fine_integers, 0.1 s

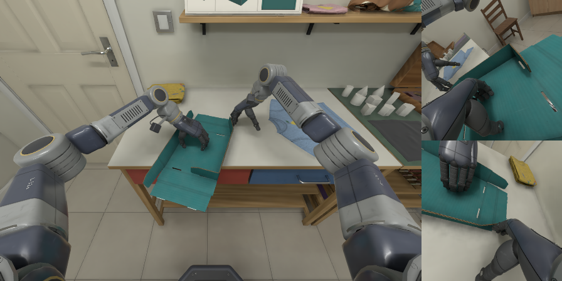R 654 -149 849, -17 -22 -96, 59 76 -28, 96, tips 15 -13 123, 21 106 124, 4 106 125, -13 107 122, -28 105 102. L 562 69 817, 1 0 -100, 13 99 0, 60, tips 15 -9 125, 21 -84 125, 4 -84 125, -12 -84 122, -28 -87 109. Base. Head 0 46. Camera 113 -1 1315, 70 0 -72, 0 -100 0
65377,-14946,84932,-9826,-28611,4019,9600,1508,-1257,12289,2111,10556,12427,387,10619,12506,-1273,10702,12169,-2781,10493,10185,56234,6927,81723,1972,31237,-29,5970,1515,-927,12458,2111,-8392,12465,409,-8404,12517,-1235,-8443,12154,-2775,-8675,10898,0,0,0,-13,7995

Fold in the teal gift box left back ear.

65837,-12706,85264,-9662,-28571,4207,9600,1526,-1191,12251,2124,10541,12485,389,10648,12498,-1282,10720,12124,-2801,10433,10238,56208,7222,80623,1969,31307,87,6158,1598,-817,12489,2111,-8389,12567,407,-8616,12626,-1229,-8437,12155,-2761,-8649,10873,-2,-2,2,-8,7970
